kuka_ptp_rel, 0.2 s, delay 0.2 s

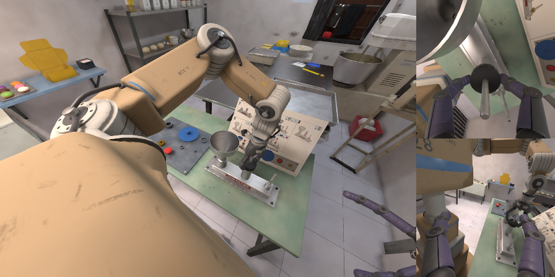R joints 77 32 -88 73 -53 70 109, 349 -72 1096, -50 85 -14, 84 52 17, 126, tips 0 -74 146, 0 74 147. L joints 105 22 -127 96 -57 10 -23, 405 224 929, 0 0 -100, 99 -11 0, 48, tips 0 32 146, 0 -32 146. Torso joints 569. Base. Head 54 47. Camera 66 64 1438, 41 55 -73, 80 -59 0

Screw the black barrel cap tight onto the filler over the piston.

R: PTP_REL {A1 -0.04, A2 0.00, A3 -0.03, A4 -0.01, A5 0.02, A6 -0.01, A7 -0.05}
L: PTP_REL {A1 0.39, A2 -0.31, A3 -0.87, A4 0.25, A5 0.90, A6 0.03, A7 -24.63}
L: GRIP(32.8)
